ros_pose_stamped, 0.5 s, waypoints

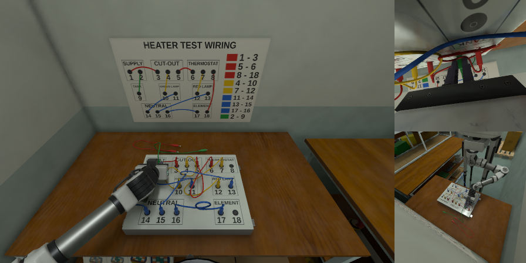R 702 163 72, 82 0 -57, 0 100 0, 11. Base. Head 0 39. Camera 255 0 615, 78 0 -63, 0 -100 0
pose: {position: {x: 0.7024, y: 0.1634, z: 0.0725}, orientation: {x: 0.000, y: 0.887, z: -0.001, w: 0.462}}
gripper: {position: 0.0114}
base: {forward: 0.0000, left: 0.0000, turn_left: 0.000}
head: {pan: 0.001, tilt: 0.683}

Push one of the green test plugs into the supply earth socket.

pose: {position: {x: 0.7024, y: 0.1634, z: 0.0715}, orientation: {x: -0.001, y: 0.887, z: -0.001, w: 0.461}}
gripper: {position: 0.0276}
base: {forward: 0.0001, left: 0.0000, turn_left: 0.000}
